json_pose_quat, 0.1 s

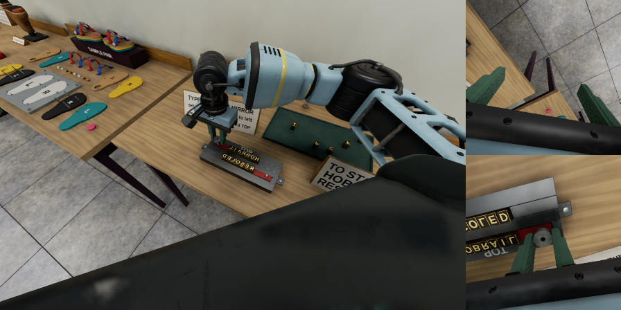R 508 -74 52, 0 1 -100, 72 69 1, 26. L 419 285 313, 0 0 -100, 0 100 0, 110. Base. Head -17 56. Camera 182 -21 439, 53 -17 -83, -30 -95 0
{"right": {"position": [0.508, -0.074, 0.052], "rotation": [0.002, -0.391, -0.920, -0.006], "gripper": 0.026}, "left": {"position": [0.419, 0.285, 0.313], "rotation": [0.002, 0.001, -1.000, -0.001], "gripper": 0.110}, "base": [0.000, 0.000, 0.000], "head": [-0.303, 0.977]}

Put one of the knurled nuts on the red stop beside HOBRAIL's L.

{"right": {"position": [0.508, -0.074, 0.045], "gripper": 0.000}, "head": [-0.304, 0.976]}
